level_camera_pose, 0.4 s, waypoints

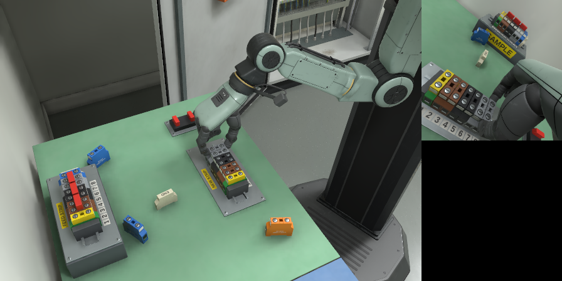R 15 732 689, -1 100 1, -91 0 -42, 22, tips 20 28 148, 20 85 150, 8 54 76, -14 52 67. Base. Camera 794, 0 72 70, 100 0 0
R504683422499600501409500458022t500500500i500500500m500500500r500500500 B500500500

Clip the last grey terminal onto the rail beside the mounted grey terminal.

R504686422500600501409501458007t502530491i505469491r500499501
